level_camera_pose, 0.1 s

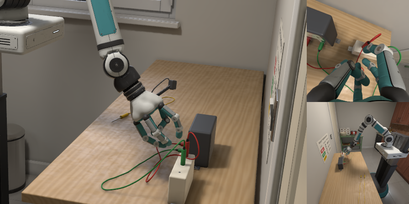R 76 536 1326, 63 76 -17, -62 36 -70, 30, tips 0 28 100, 33 -11 147, 12 16 147, -12 17 147, -33 -11 147. Camera 658, 2 31 95, 100 -6 0
R519634581563576483438536430030t500500500i500500500m500500500r500500500l500500500

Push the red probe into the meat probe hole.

R519635581561577483431542442030i500501500m500501501
